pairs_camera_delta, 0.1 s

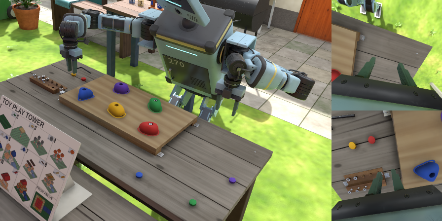R -464 -202 1659, -9 84 54, 81 38 -45, 26. L 250 -3 1394, -9 83 54, 86 35 -39, 62. Base. Camera 1684, 9 -84 -54

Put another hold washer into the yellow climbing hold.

R: position x=-60 y=-17 z=+17 rotation rx=+0.1 ry=-0.2 rz=+0.3 | L: position x=+0 y=+0 z=+0 | base forward=+0 left=+0 turn_left=+0.0
